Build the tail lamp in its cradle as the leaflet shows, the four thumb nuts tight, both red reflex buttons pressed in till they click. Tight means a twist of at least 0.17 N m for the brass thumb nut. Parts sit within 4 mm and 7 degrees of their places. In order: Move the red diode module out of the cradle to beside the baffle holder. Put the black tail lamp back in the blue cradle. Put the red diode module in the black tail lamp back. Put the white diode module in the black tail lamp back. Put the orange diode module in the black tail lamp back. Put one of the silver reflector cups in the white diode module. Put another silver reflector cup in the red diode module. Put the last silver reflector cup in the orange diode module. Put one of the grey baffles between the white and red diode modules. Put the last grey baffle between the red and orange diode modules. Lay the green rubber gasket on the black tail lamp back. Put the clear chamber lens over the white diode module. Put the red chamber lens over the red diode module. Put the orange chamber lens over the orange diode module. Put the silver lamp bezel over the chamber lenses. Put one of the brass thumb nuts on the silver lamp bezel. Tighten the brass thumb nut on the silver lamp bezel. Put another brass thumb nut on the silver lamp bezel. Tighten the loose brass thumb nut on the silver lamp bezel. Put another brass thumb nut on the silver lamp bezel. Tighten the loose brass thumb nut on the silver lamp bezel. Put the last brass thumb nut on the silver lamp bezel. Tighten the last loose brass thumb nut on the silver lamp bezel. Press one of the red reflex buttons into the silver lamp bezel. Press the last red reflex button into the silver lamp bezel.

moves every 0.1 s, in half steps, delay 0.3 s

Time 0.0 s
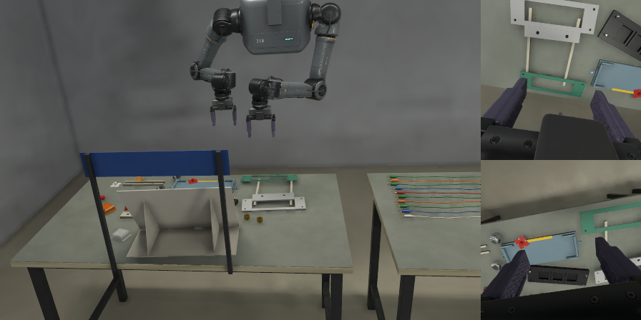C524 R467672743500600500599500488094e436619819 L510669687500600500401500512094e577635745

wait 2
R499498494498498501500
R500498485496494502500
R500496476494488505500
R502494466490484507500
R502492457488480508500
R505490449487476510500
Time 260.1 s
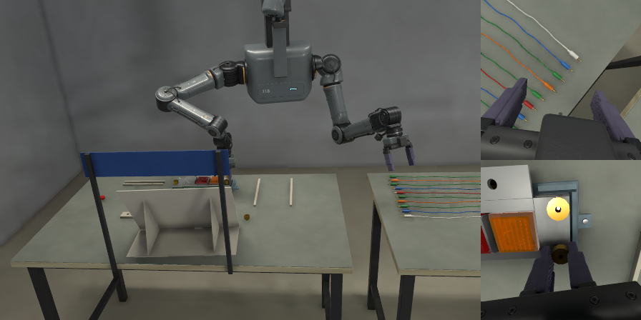C524 R466729702500600500600500501023e404630726 L651698645516591461407500462094e612692739

hold
hold
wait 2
R500498500
R500486500
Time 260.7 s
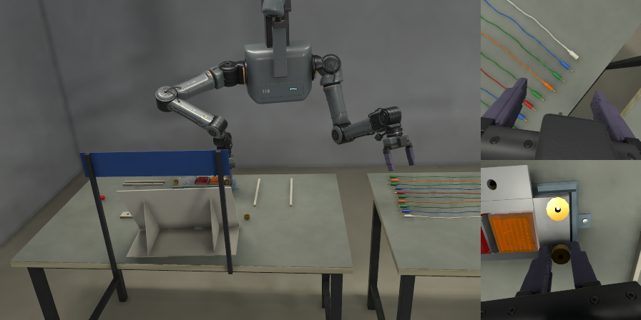C524 R466730702500600500600500501031e404630726 L651698645516591461407500462094e612692739

R500474496500496500519
R507468477500482500500
R518468454500466500500e519482465
R526482428500448500500
R530494409500436500500
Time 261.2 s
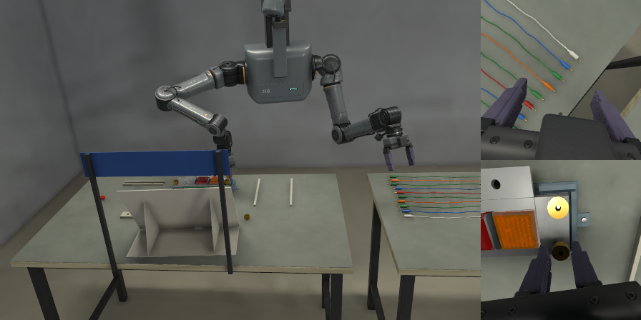C524 R466726701500600500600500504031e404628726 L651698645516591461407500462094e612692739

R533500405500430500500
R535500404500428500500
R535500404500430500500
R534498402498430501500e563486442
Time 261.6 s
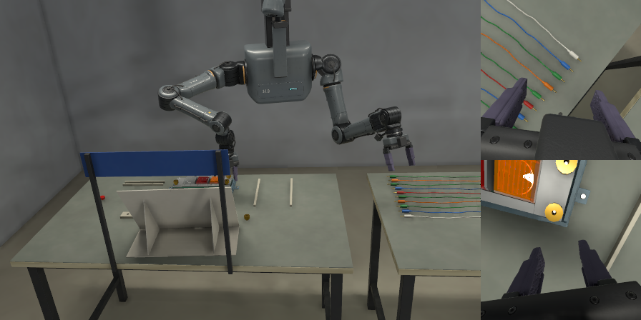C524 R472722684500600500590499544050e413627713 L651698645516591461407500462094e612692739

R532498403498428501500
R532500403498428501500
R533502405499430498500
R534502407499430498500
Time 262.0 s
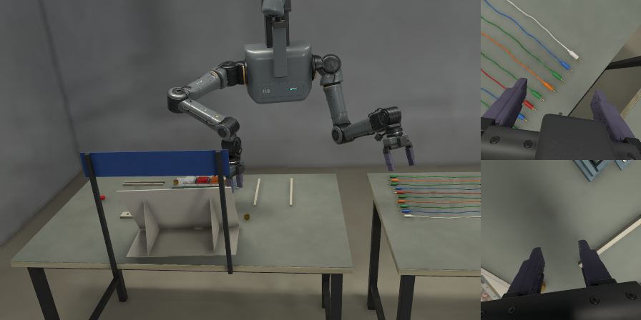C524 R479722662500600501553500585050e427625700 L651698645516591461407500462094e612692739

R528514418498440501500
R523530436498452501500
R513536465498472501500
R502532490
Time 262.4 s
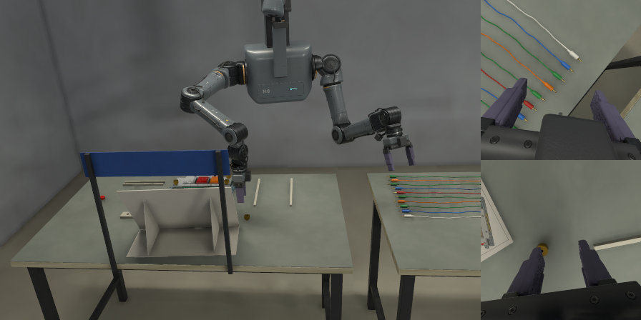C524 R487723641501600501503499600050e445624690 L651698645516591461407500462094e612692739

R496518502
R498506501
hold
hold
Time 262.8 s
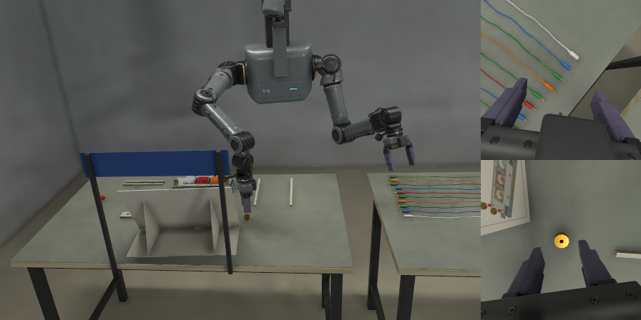C524 R489730635500600500485500599050e451627688 L651698645516591461407500462094e612692739

R501510502500500500486
R501522502
R501534502
R500538500
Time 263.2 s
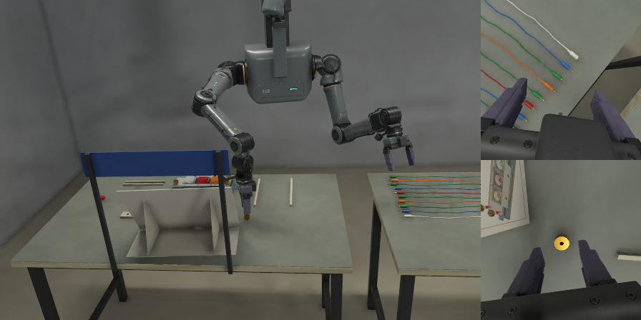C524 R489730635500600500486500599050e451628688 L651698645516591461407500462094e612692739

R500532500e513512499
R500520500
R499508498
hold
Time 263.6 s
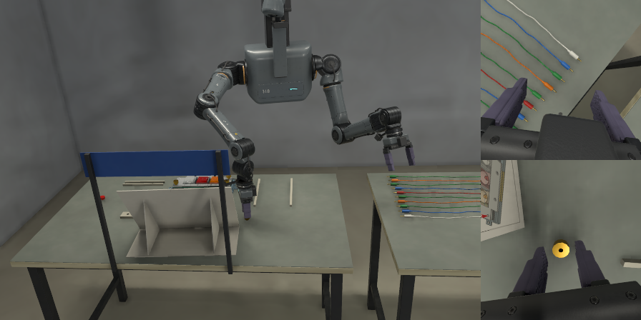C524 R489738635500600500486500599036e454632688 L651698645516591461407500462094e612692739

R500500500
R500500500500500500479
hold
hold
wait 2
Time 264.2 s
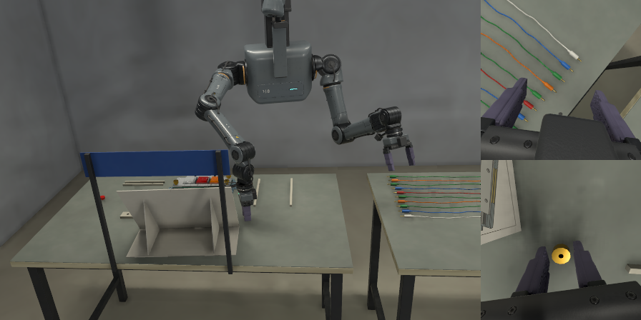C524 R489739635500600500486500599036e455632688 L651698645516591461407500462094e612692739

hold
hold
R500500500500500500492
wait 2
R500486500
R500468500
R495440503500496500500
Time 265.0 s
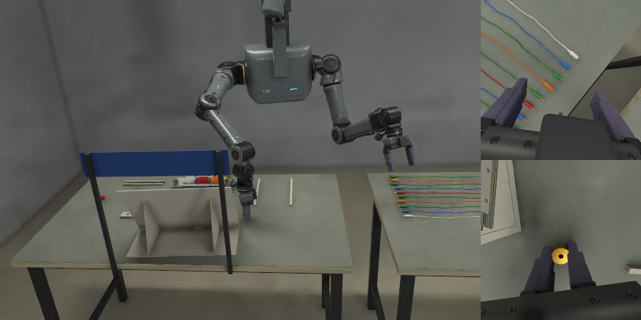C524 R489739635500600500486500599023e455632688 L651698645516591461407500462094e612692739

R486418513500488500500
R460426541502468499500
R435448568502450499500
R421474586502438499500
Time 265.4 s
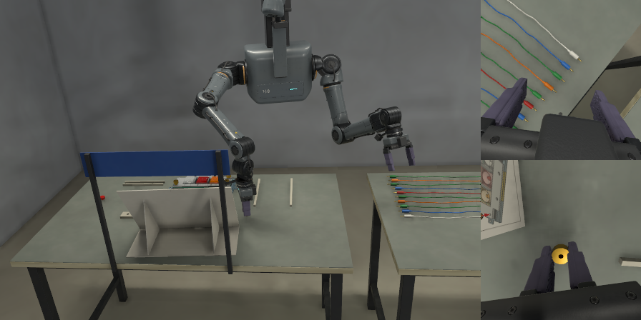C524 R488729636500600499483500599023e448625689 L652698645516591461407500462094e612692739

R414494591502432499500e402470559
R414502591500432500500e408474567
R416500590500432500500
R414500591502432499500
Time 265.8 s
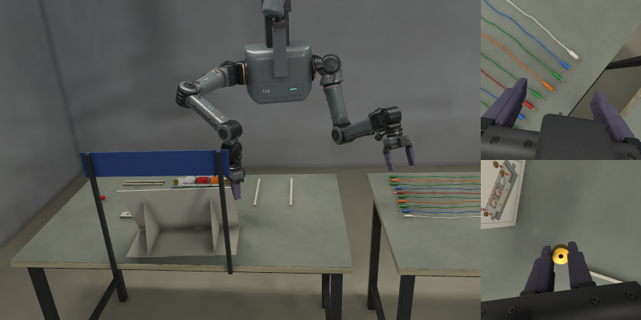C524 R474720651500600500446500584023e426616700 L651698645516591461407500462094e612692739

R414502591502430499500
R416500590500430500500e425508604
R416500590500432500500
R413500592501432502500
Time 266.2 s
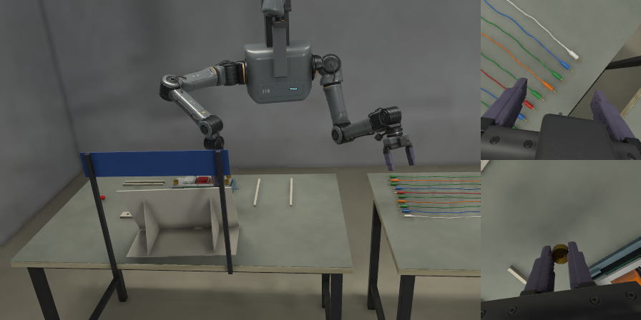C524 R455720671501600500411501545023e407613719 L651698645516591461407500462094e612692739

R414500591500430500500
R415502588500430500500
R414502591500430500500
R416500590500432500500
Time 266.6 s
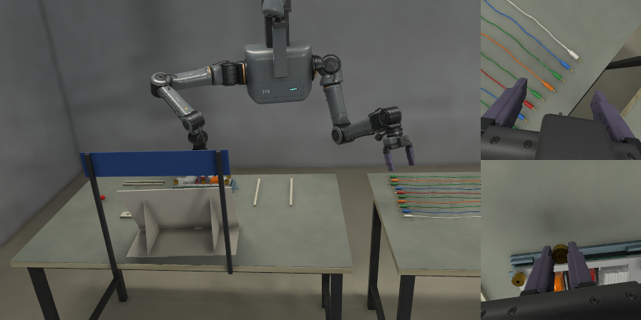C524 R436720692500600500400500493023e394616746 L651698645516591461407500462094e612692739

R415502588501432502500e500508628
R423506580501438502500
R436512567500448500500
R461520540500468500500
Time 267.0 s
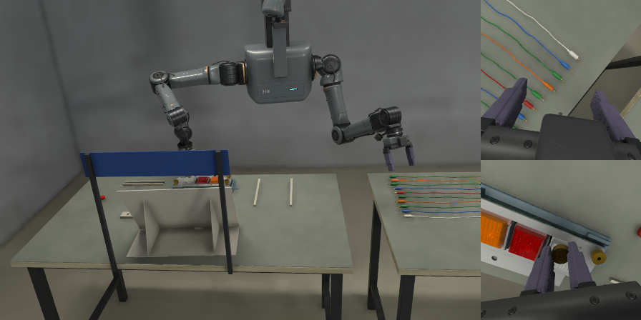C524 R417720712501600500417501444023e392620777 L651698645516591461407500462094e612692739

R486526513500488500500
R497518499
hold
hold
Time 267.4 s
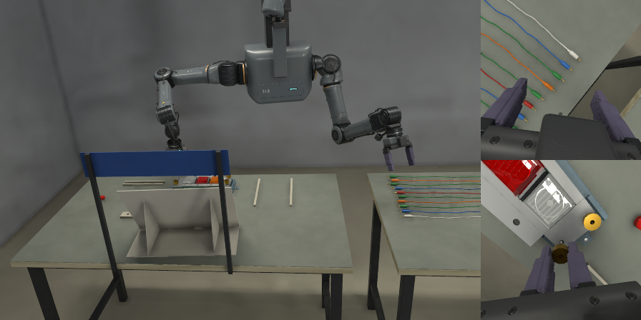C524 R406723724501600500439501421023e393620787 L651698646516591461407500462094e612692739

hold
hold
R502502499
R500506500
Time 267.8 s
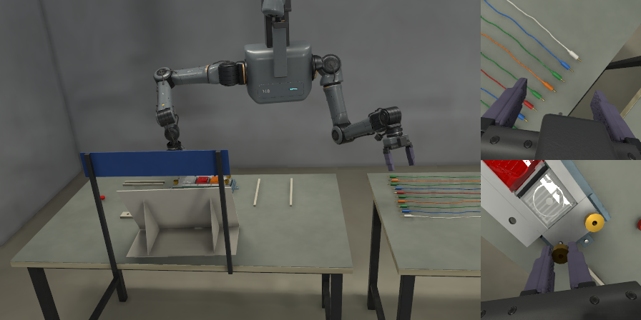C524 R406725724501600500439501421023e393620787 L651698645516591461407500462094e612692739

R500508500
R500510500
R500510500
R500508500
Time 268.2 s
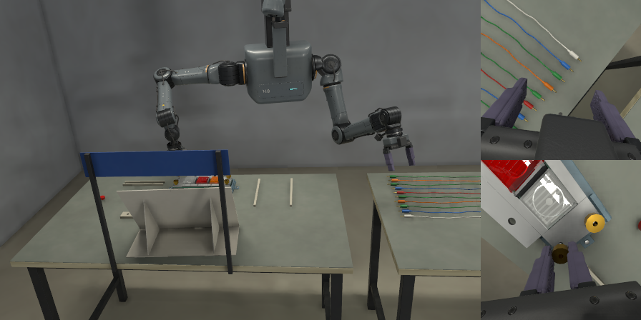C524 R406726724501600500439501421023e393620786 L651698645516591461407500462094e612692739

R500508500
R500508500
hold
R500500500
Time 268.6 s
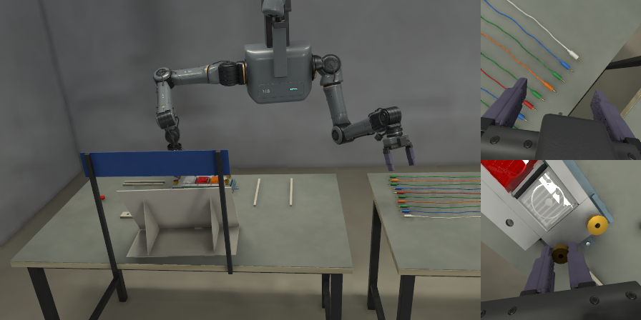C524 R406728724501600500439501421023e393620785 L651698645516591461407500462094e612692739

hold
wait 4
R500500500500524500500
R500500500500554500500
R500500500500580500500e502506504
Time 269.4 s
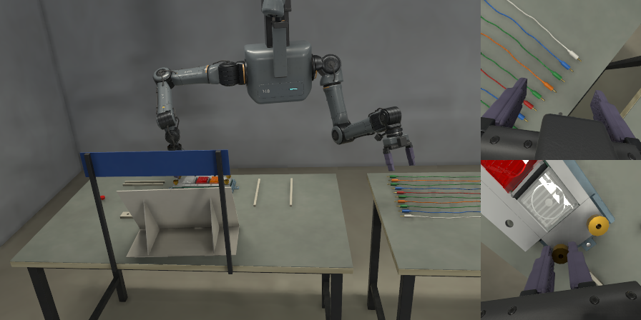C524 R406728724501600500439501421023e393619785 L651698645516591461407500462094e612692739

R500500500501598502500
R500500500500604500500e503510501
R500500500500606500500
R500500500500604500500e503510501
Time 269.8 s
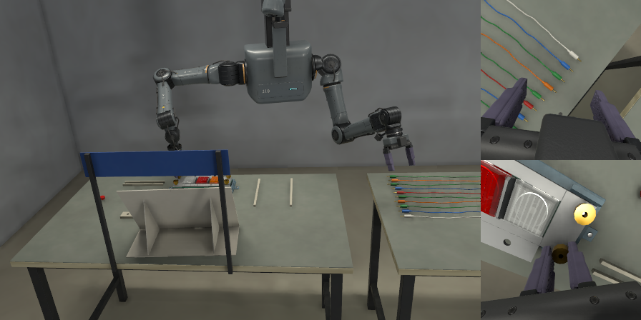C524 R406728724500600500406500466023e393620785 L651698645516591461407500462094e612692739

R500500500500604500500
R500500500500606500500
R500500500502608499500
R500500500502606499500
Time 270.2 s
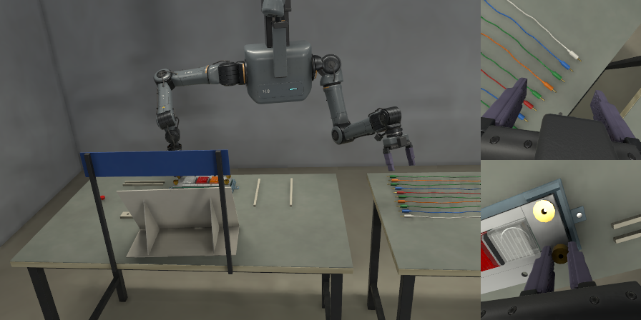C524 R406728724500600500411500545023e393622787 L651698645516591461407500462094e612692739

R500500500500606500500
R500500500500606500500
R500500500502606499500
R502500499502606499500
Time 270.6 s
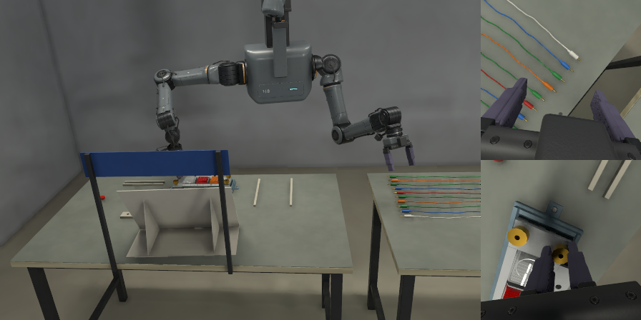C524 R406728724500600500472500596023e393622787 L651698645516591461407500462094e612692739

R502500499502606499500
R502500499502606499500e501508502
R500500500502604499500e499500498
R500500500500604500500
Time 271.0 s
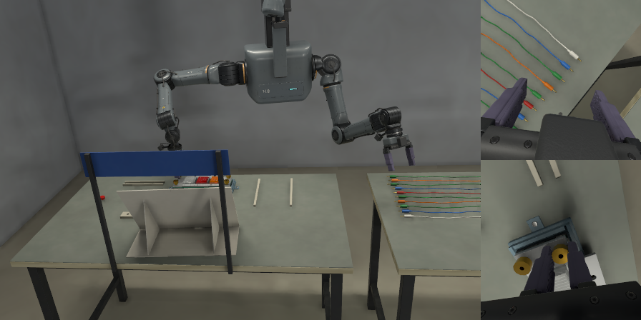C524 R406728724500600500551500586023e393622786 L651698645516591461407500462094e612692739

R500500500500606500500
R500500500502606499500
R500500500502606499500
R500500500500606500500
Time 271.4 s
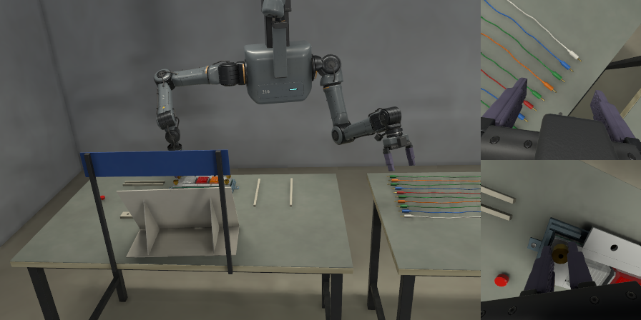C524 R406728724500600500597500523023e393622786 L651698645516591461407500462094e612692739

R500500500500606500500
R500500500500606500500
R500500500500602500515e502506504
R500500500500578500508
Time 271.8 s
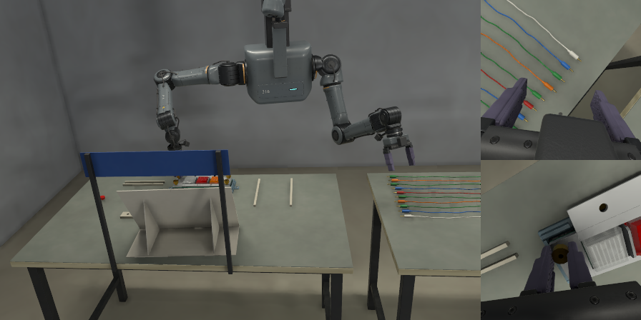C524 R406728724500600500583500445023e393622786 L651698645516591461407500462094e612692739

R500500500500548500500
R500500500500522500500
hold
hold
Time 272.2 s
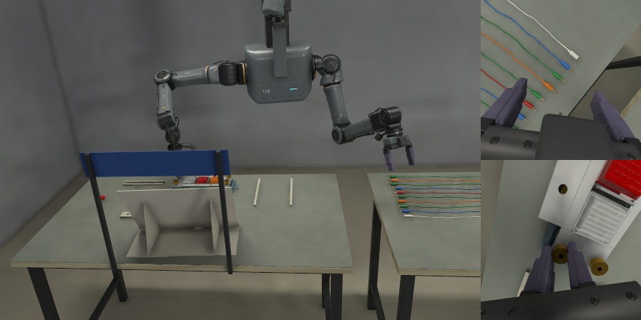C524 R406728724500600500538500408025e394623787 L651698645516591461407500462094e612692739

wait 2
R500500500500474500500e501504502
R500500500500444500500
R500500500500418500500
R500500500500400500500e498492496
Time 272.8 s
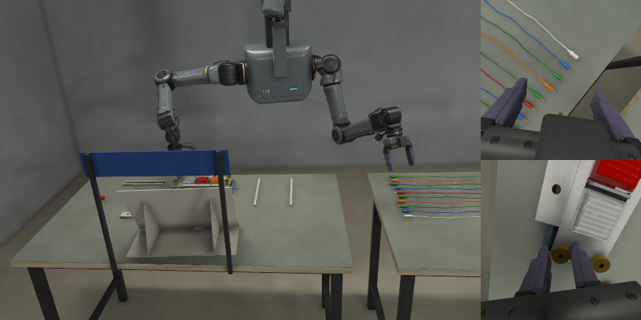C524 R406728724500600500539500408031e394623787 L651698645516591461407500462094e612692739

R499500498500394500500
R499500498500394500500
R500500500500392500500e498492496
R500500500500392500500
